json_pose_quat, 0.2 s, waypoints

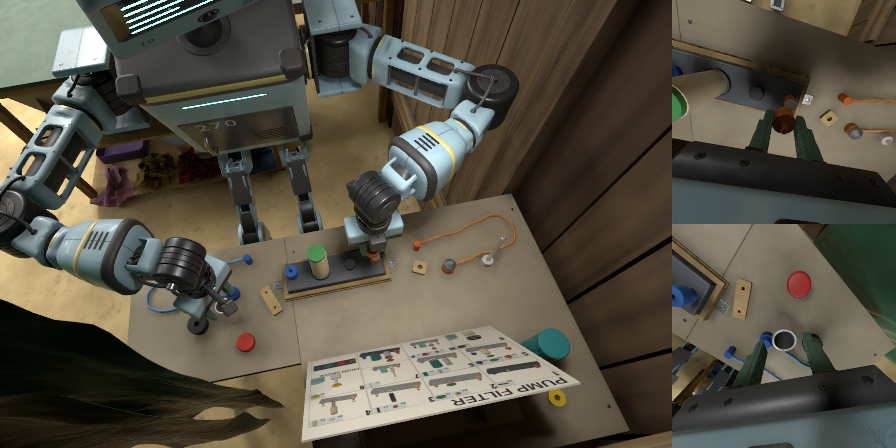R 498 -95 116, 1 -1 -100, 82 -57 1, 50. L 439 250 118, 1 1 -100, -4 100 1, 29. Base. Camera 787 148 889, -48 4 -87, 18 98 -6
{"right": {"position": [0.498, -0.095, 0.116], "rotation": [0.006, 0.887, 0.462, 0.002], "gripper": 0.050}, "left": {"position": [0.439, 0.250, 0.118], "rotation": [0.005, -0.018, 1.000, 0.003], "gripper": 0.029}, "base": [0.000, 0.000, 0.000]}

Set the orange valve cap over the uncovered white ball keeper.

{"right": {"position": [0.498, -0.096, 0.115]}, "left": {"position": [0.434, 0.260, 0.097], "rotation": [0.004, -0.017, 1.000, 0.004], "gripper": 0.019}}
